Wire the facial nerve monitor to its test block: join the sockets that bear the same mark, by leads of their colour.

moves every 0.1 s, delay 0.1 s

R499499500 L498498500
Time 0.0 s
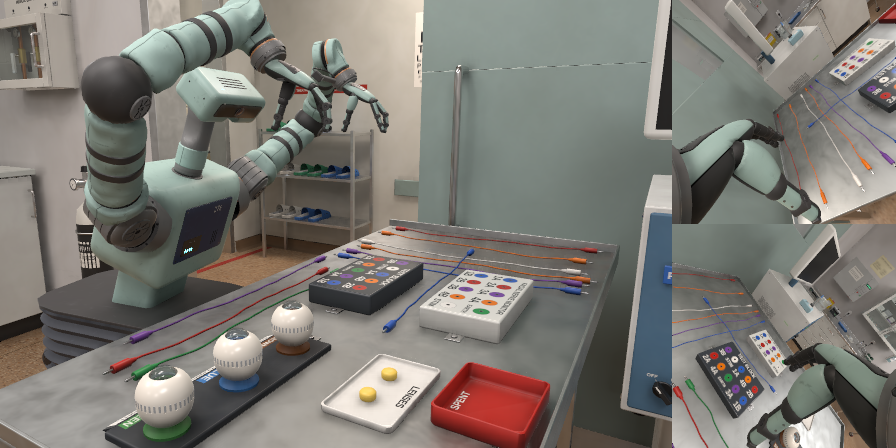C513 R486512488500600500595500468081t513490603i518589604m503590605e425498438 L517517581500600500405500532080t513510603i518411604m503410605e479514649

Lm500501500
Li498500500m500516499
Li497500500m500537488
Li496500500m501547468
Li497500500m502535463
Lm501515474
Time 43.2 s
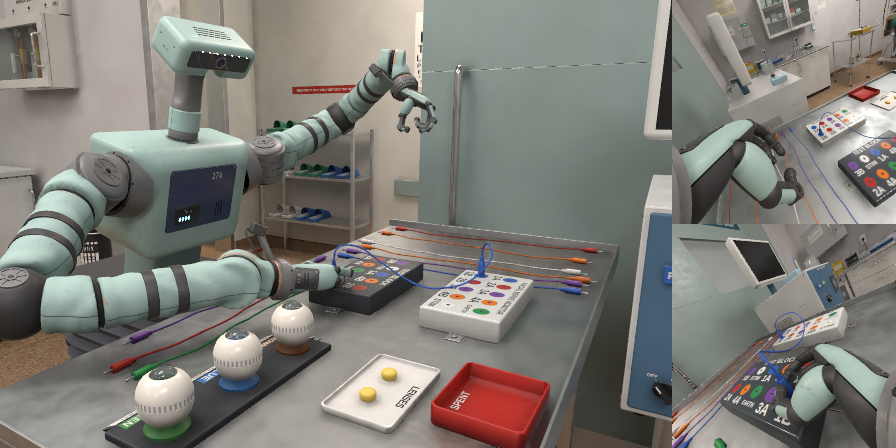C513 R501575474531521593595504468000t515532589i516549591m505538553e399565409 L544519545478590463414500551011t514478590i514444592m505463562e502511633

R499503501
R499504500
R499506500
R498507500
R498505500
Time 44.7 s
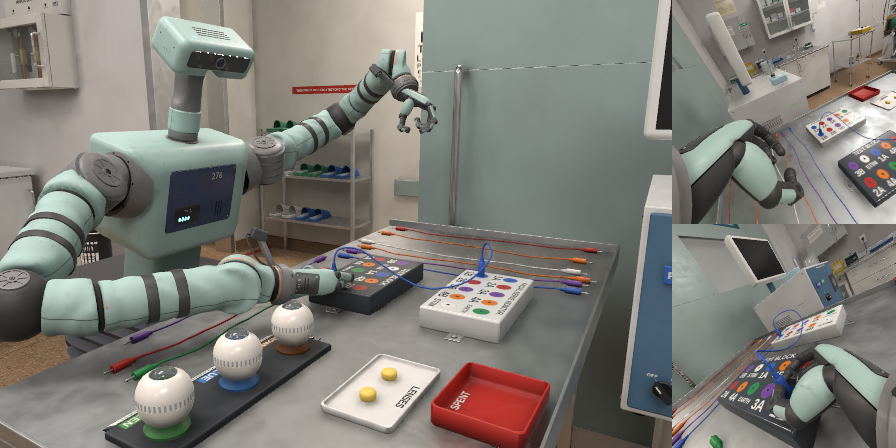C513 R501577474531522593594504468002t517530590i516551591m505538553e399566409 L544519544478590463414500551011t514478590i514444592m505463562e502511633

R495493491t500498500e495490496
R493486484i500502499e490491496
R492479480t499498500i499501500m500499503
R492473481t498496500i499503500m500500505
R493471484t498496501m500500505
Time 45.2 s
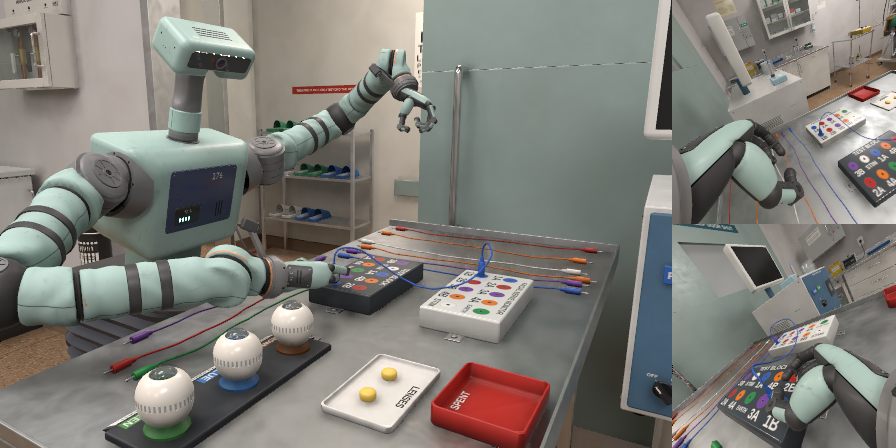C513 R497569465531522593594504467006t516527589i515553591m505538555e393560406 L544519544478590463414500551011t514478590i514444592m505463562e502511633

R495476489m500500505
R497483493501500500500t499498501m500499504
R498490497m500499503
Rm500499502
hold
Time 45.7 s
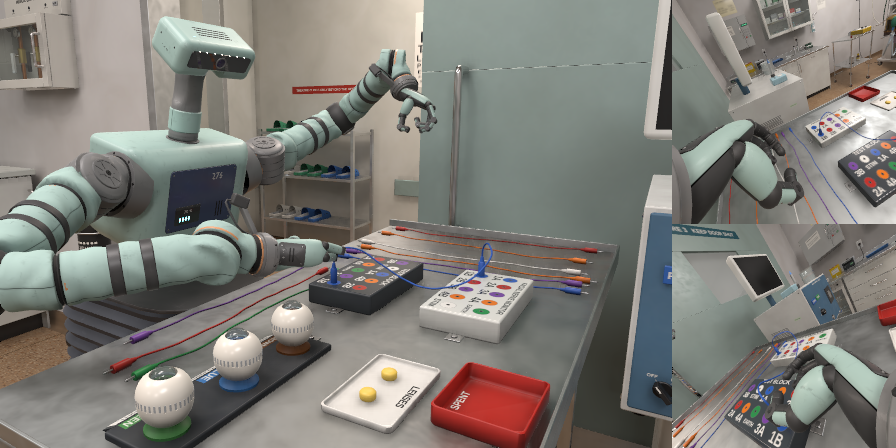C513 R496561461531521593594505467010t515524591i515555591m505536562e390557406 L544519545478590463414500551011t514478590i514444592m505463562e502511633

Rt500499500m500500501
B500500499
B501502492
B503507480
B505512466
B506515453
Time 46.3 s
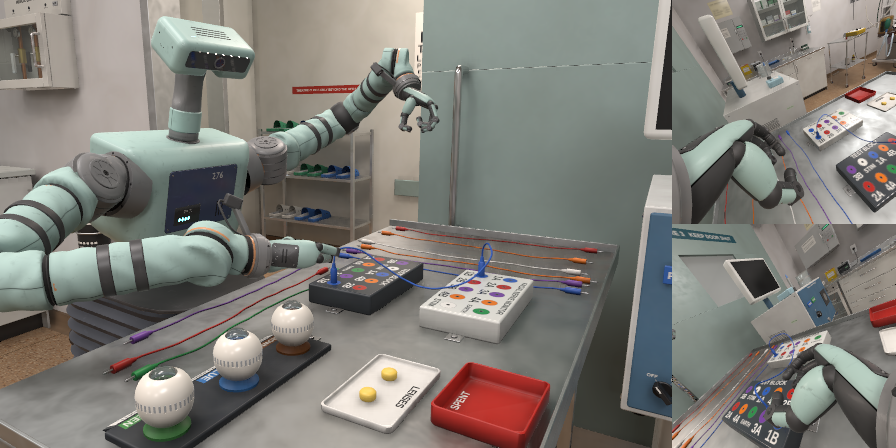C513 R493561457536521591592505462011t515523591i515555591m505537562e385557408 L545518538476590464417500556011t514478590i514444592m505463562e509511628

B508518442
B509521435
B510523430
B510523428
B510522430
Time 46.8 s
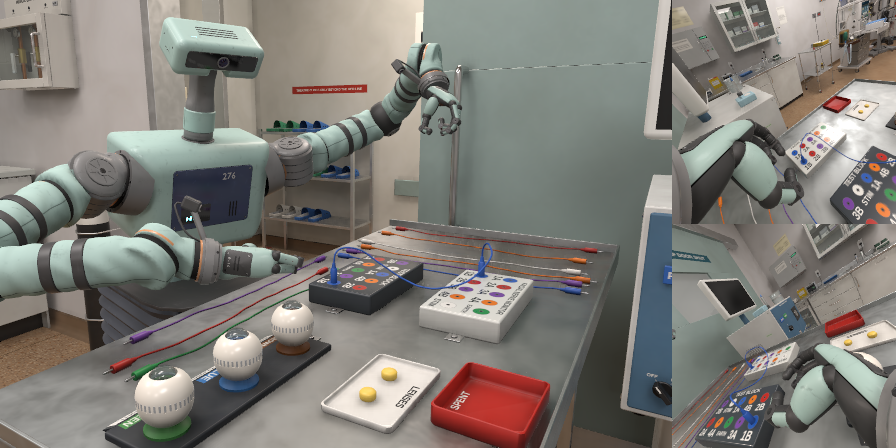C513 R480561444558521579580505440011t515523591i515555591m505537562e363557423 L551519509467590471434500575011t514478590i514444592m505463562e538511605

B510520435
B509518441
B507516452
B505512464
B503507478
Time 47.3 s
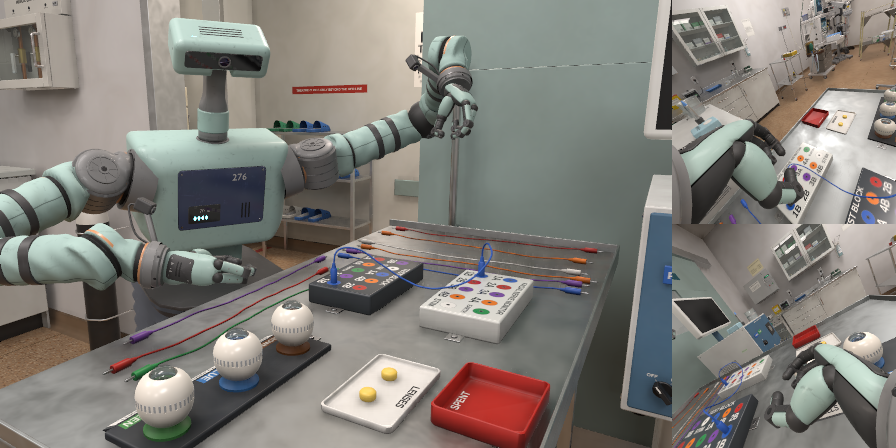C513 R467561435573521565565505424011t515523591i515555591m505537562e348557439 L550519483462590479451500587011t514478590i514444592m505463562e557511582

B501502491
hold
hold
hold
hold
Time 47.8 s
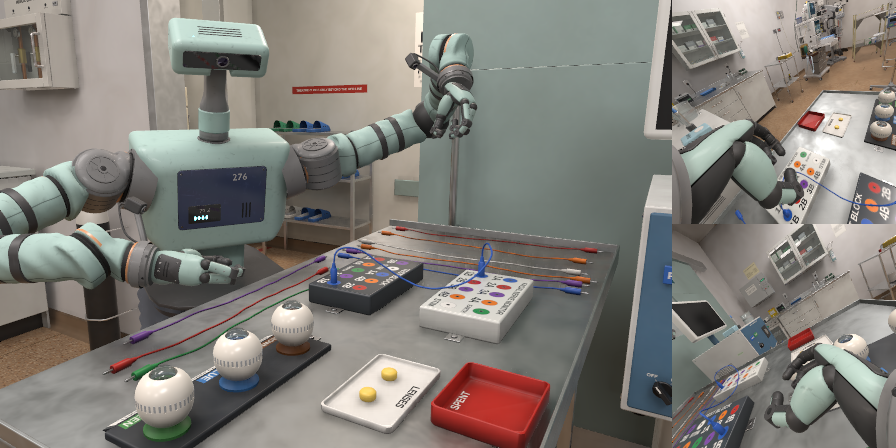C513 R466561434574521564565505424011t515523591i515555591m505537562e347557440 L549519482462590479452500588011t514478590i514444592m505463562e558511580

hold
hold
hold
L502502501501502498500
L507507501502505495500
L512511500503508493500
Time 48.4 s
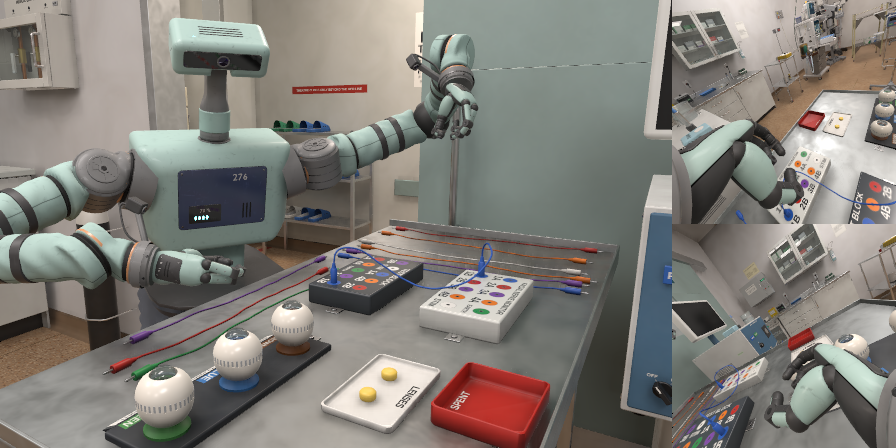C513 R466561435574521564565505424011t515523591i515555591m505537562e347557440 L551521482464592482455500589011t514478590i514444592m505463562e558512579

L516514500504509491500
L518515500505510489500
L519516500505511488500
L520517501504512488500
L521516501503512487500
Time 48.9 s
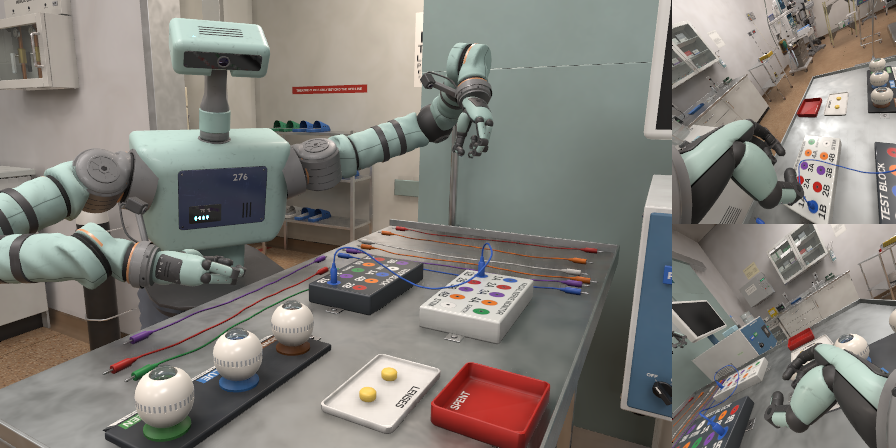C513 R466561434574521564565505424011t515523591i515555591m505537562e347557440 L562530482481598495474500597011t514478590i514444592m505463562e560514576

L521516501502511487500
L522516501502511487500
L522515501502512487500
L522515501501512487500
L522515501500511487500
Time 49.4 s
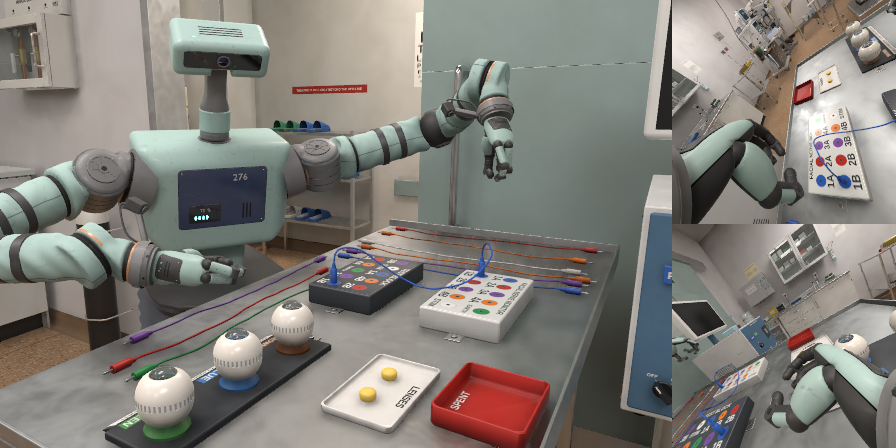C513 R466561434574521564565505424011t515523591i515555591m505537562e347557440 L575540482505600500497500600011t514478590i514444592m505463562e561517574

L523514502500511487500
L524514502499511487500
L524515502499512487500
L524517502498512487500
L524520502497512487500
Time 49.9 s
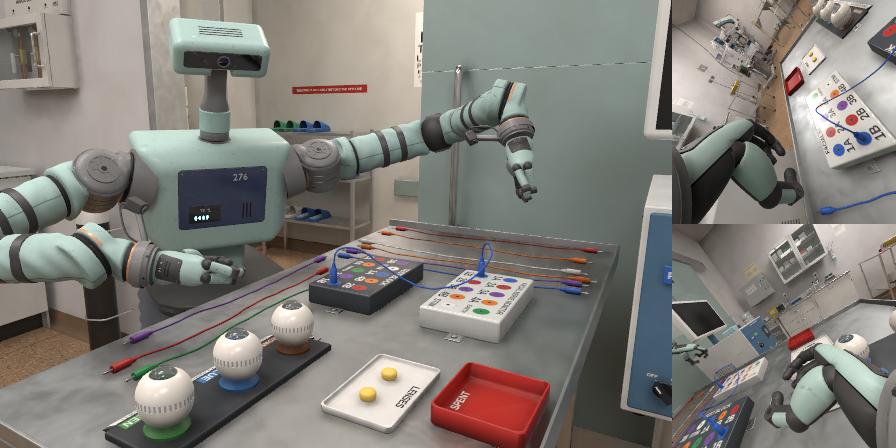C513 R466561435574521564565505424011t515523591i515555591m505537562e347557440 L590549483528596494519500598011t514478590i514444592m505463562e561520575

L525523503497511487500
L524527503497511487500
L523533502496511487500
L522537502495511488500
L518534503496509491500
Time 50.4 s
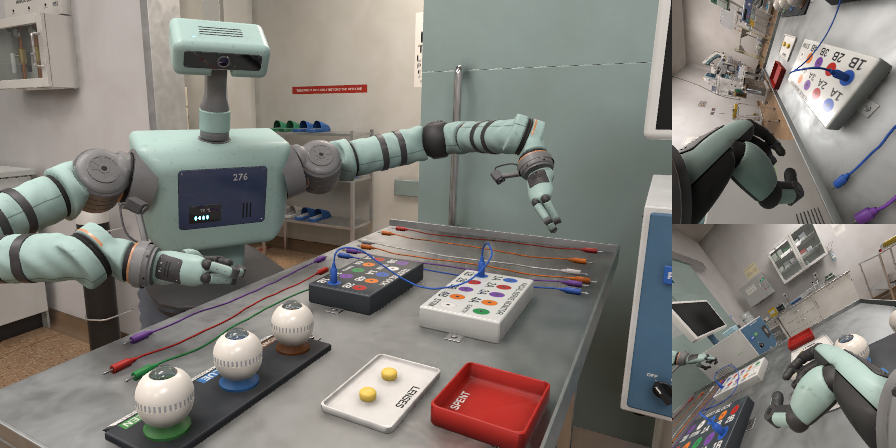C513 R466561435574521564565505424011t515523591i515555591m505537562e347557440 L603564483545587481538500593011t514478590i514444592m505463562e562526577

L513530503497507493500e503513496
L507521501498504495500e502511498
L503514501499502497500e502511497
L501507501
hold
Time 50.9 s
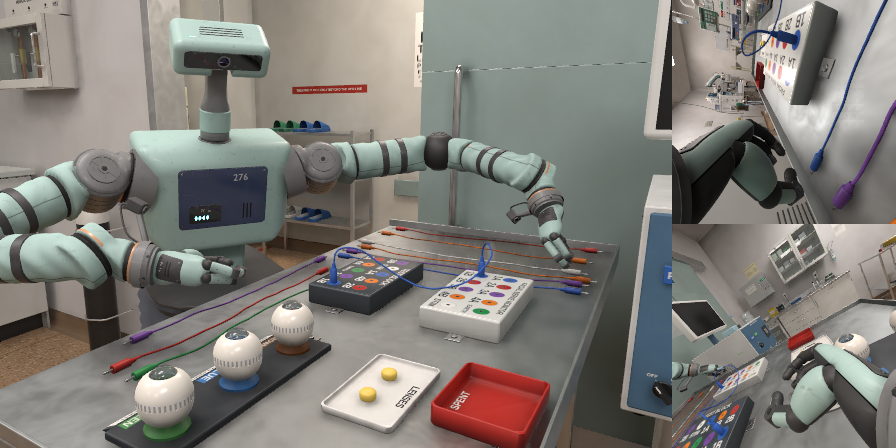C513 R466561435574521564565505424011t515523591i515555591m505537562e347557440 L609578483551582473546500589011t514478590i514444592m505463562e563531577

hold
hold
hold
L499501500498501497500
L499505500497502494500
L500509500496503491500
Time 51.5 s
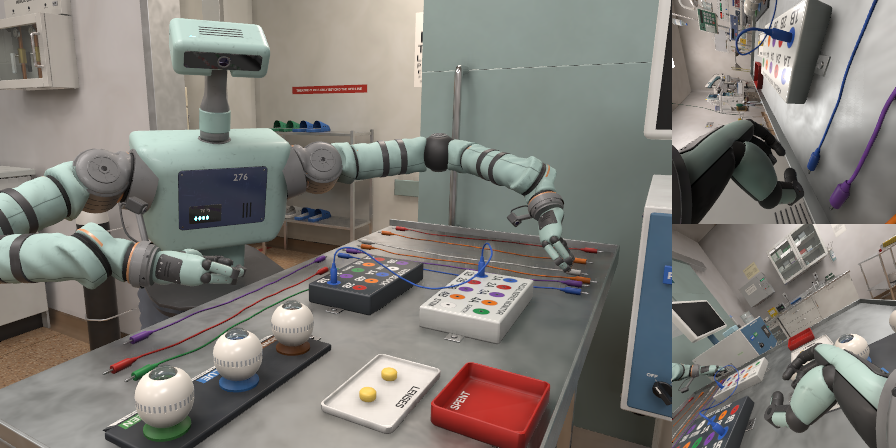C513 R466561435574521564565505424011t515523591i515555591m505537562e347557440 L609578483553580471547500588011t514478590i514444592m505463562e563531578

L501513500495503489500
L500516500494503491500
L500516500495502493500
L500512500497501495500
L499508500
